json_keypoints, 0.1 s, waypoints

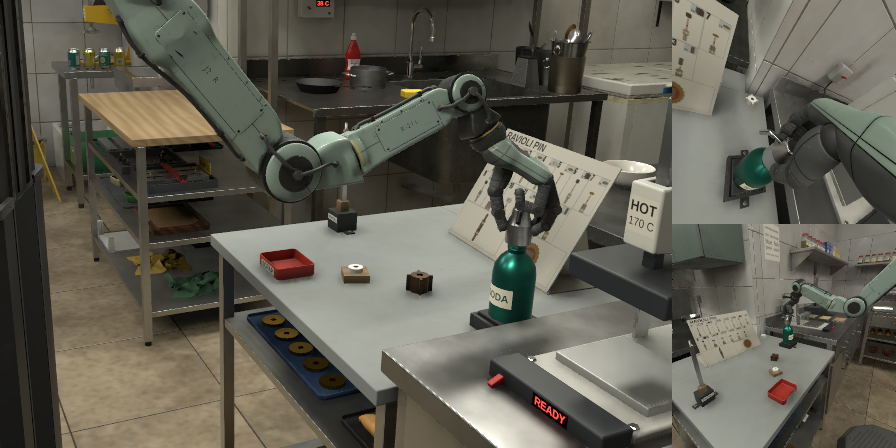R 746 197 215, 0 0 -100, 98 -21 0, 37, tips 20 29 148, 31 85 149, 8 85 149, -13 48 75. Base. Camera 256 -1158 663, 11 94 -31, 99 -10 4
{"arm": {"points": [745.9, 196.3, 335.4, 718.6, 202.6, 215.3, 774.3, 190.8, 215.5], "thumb": [19.6, 29.1, 148.0], "index": [31.1, 85.2, 149.5], "middle": [7.8, 85.2, 149.4], "ring": [-13.4, 48.2, 75.5]}, "base": [0.0, 0.0, 0.000]}

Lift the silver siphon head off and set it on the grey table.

{"arm": {"points": [746.0, 195.9, 336.2, 725.6, 191.5, 216.2, 766.9, 200.8, 216.3], "thumb": [24.2, 71.1, 131.2], "index": [27.9, 61.3, 142.5], "middle": [7.2, 62.6, 140.6], "ring": [-13.4, 49.4, 71.2]}, "base": [0.1, 0.0, 0.000]}
